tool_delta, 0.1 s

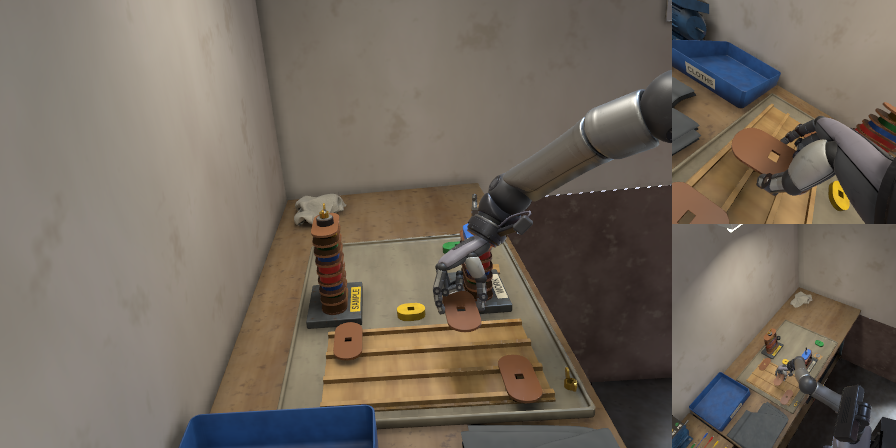R 146 495 807, -3 91 -41, -100 0 5, 32, tips 13 9 105, 13 69 106, 5 37 55, -8 35 49. Base. Camera 622, -4 38 92, 99 11 0

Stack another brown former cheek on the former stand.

R479487431500500500485t501508500i501492500m500500500r500500500
